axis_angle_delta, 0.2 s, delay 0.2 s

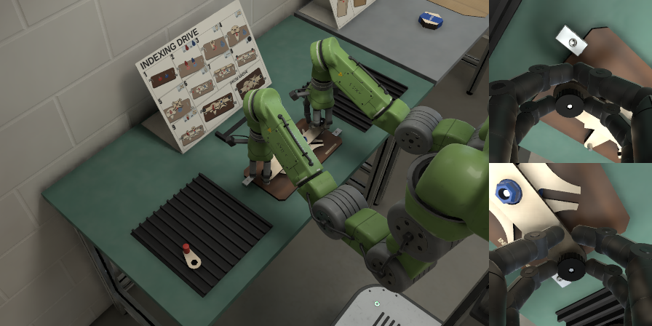R 542 -164 56, 0 0 -100, 82 -57 0, 5, tips 18 -12 144, 18 9 143, -18 21 146, -18 -20 146. L 546 90 55, 0 0 -100, 61 -79 0, 0, tips 19 7 142, 18 -4 141, -18 -20 146, -18 20 146. Base. Camera 28 742 1114, 42 -47 -78, -75 -66 0

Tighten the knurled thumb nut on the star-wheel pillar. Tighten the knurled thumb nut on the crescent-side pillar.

right position: 0.1 -0.3 0.0; rotation: 0.00 0.01 -1.00 6.0; gripper: 0.0; thumb: 0.0 0.4 -0.2; index: 0.0 -0.6 -0.2; middle: 0.0 -1.8 -0.7; ring: 0.0 1.9 -0.6
left position: 0.1 -0.2 0.0; rotation: 0.00 0.01 -1.00 6.0; gripper: 1.4; thumb: 0.0 1.0 0.3; index: 0.0 -1.3 0.4; middle: 0.0 0.6 -0.2; ring: 0.0 -0.4 -0.1
base: 0.0 0.0 0.0
